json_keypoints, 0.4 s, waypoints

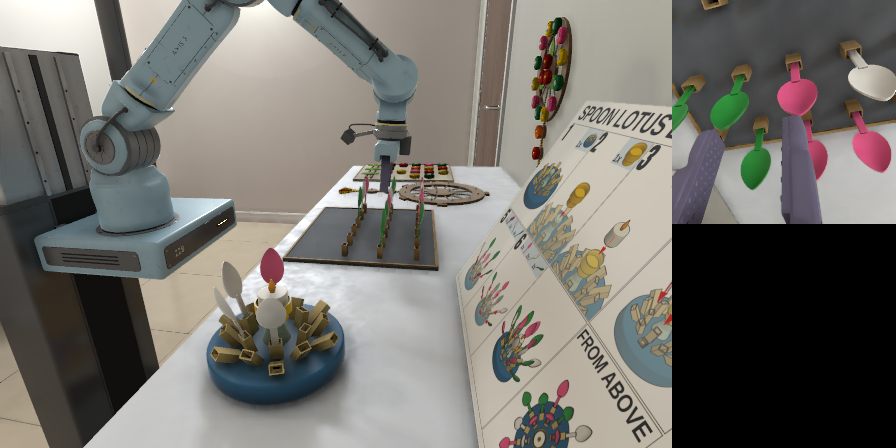R 596 104 135, -7 0 -100, 1 100 0, 40. Camera 663 -674 315, -21 92 -33, 98 21 -4
{"arm": {"points": [605.0, 103.8, 254.4, 595.8, 73.9, 134.7, 596.6, 133.5, 134.6]}}

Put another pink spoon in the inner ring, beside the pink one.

{"arm": {"points": [609.8, 132.2, 244.5, 600.7, 102.7, 124.7, 601.5, 162.3, 124.8]}}
